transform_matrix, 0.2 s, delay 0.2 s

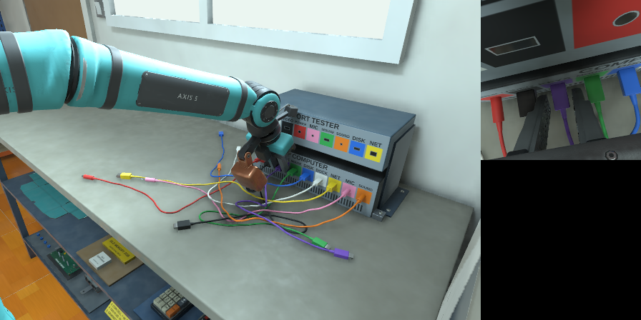R 737 -91 63, 50 0 -87, 0 -100 0, 26. Base. Camera 99 -491 465, 68 57 -46, 65 -76 1
matrix: 0.865 -0.005 0.502 0.737 -0.003 -1.000 -0.003 -0.091 0.502 0.001 -0.865 0.063; gripper: 0.026
base: 0.000 0.000 0.000

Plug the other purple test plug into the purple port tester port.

matrix: 0.875 0.022 0.484 0.727 0.019 -1.000 0.009 -0.094 0.484 0.001 -0.875 0.081; gripper: 0.025
